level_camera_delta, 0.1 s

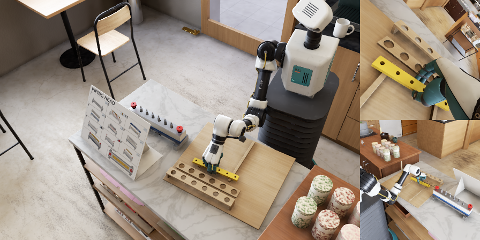R 86 1328 942, 0 100 0, -49 0 -87, 22, tips 15 27 125, 23 64 126, 6 64 126, -10 40 65, -21 39 58. Base. Camera 2160, -4 73 69, 100 6 0

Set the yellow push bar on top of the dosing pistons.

R500496500500500500484t501516495i499493498m500491497r500500497l501500497 B500500500
